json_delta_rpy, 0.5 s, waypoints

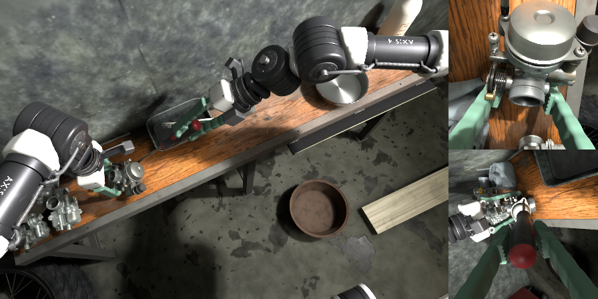R 740 86 173, 16 78 -60, -15 -58 -80, 26. L 761 315 30, 1 3 -100, -98 21 0, 42. Camera 421 102 805, 35 -11 -93, -42 -91 -5

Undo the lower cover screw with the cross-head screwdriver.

{"right": {"position": {"x": -0.3, "y": 0.9, "z": -4.7}, "rotation": {"roll": -29.3, "pitch": -39.5, "yaw": 50.0}, "grip": 0.00}, "left": {"position": {"x": 0.0, "y": -1.6, "z": -3.5}, "rotation": {"roll": 0.3, "pitch": 0.0, "yaw": -0.5}, "grip": 0.27}}
